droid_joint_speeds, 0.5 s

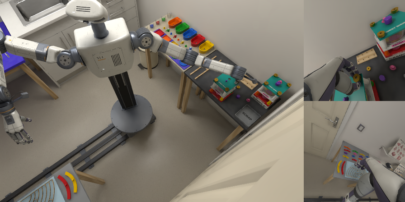R joints 41 123 -40 119 109 -46 8, 390 -487 405, 0 0 -100, 100 0 0, 96, tips 15 -12 123, 21 106 124, 4 106 125, -13 107 122, -28 104 102. L joints 19 52 21 62 -2 -101 82, 355 783 166, 0 0 -100, 58 -81 0, 20, tips 15 -26 125, 24 -62 126, 6 -59 126, -10 -40 66, -21 -39 59. Torso joints 789. Base. Camera 891 59 1276, -46 9 -88, 30 95 -6

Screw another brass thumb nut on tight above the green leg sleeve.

[0.00, 0.00, 0.00, 0.00, 0.00, 0.00, 0.00, 0.00, 0.000, 0.000, 0.000, 0.000, 0.000, 0.000, 0.000, 0.000, 0.000, 0.000, 0.000, 0.000, 0.000, 0.000, 0.000, -0.92, 0.02, 0.62, 0.52, 0.87, 0.89, -1.52, 0.97, 0.001, -0.022, -0.005, -0.002, 0.015, -0.003, 0.000, 0.000, -0.002, 0.000, 0.000, -0.008, 0.001, 0.000, -0.005, 0.000, 0.000, 0.000, 0.000]
